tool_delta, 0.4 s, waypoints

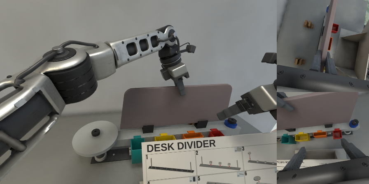R 286 203 280, -14 82 55, 97 0 25, 99. L 167 199 416, 42 91 5, 12 0 -99, 12. Base. Head 6 26. Camera 1268, 0 44 90, 100 0 0

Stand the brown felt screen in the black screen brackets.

R500500500 L497500505500500500495 B500500500 E500500
